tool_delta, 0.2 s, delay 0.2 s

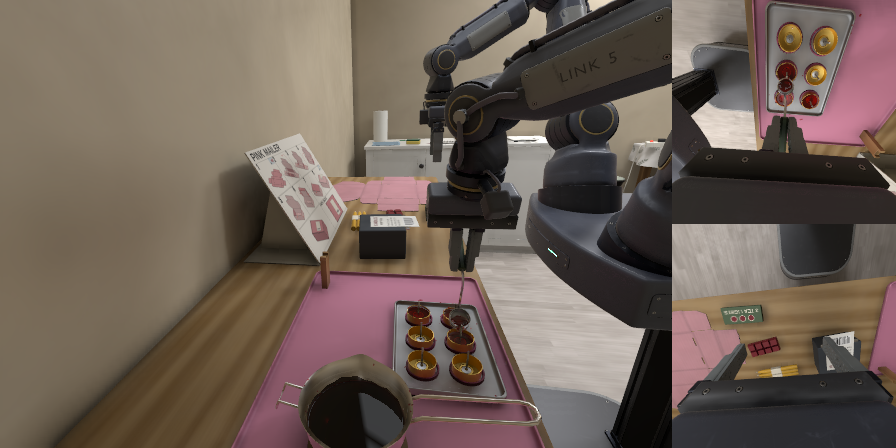R 259 145 905, 0 100 0, -20 0 -98, 110. L 178 235 451, 4 98 20, -98 0 18, 10. Base. Camera 361, -2 35 94, 100 5 0

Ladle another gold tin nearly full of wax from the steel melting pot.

R500500500500500500500 L526500490500466500490 B500500500
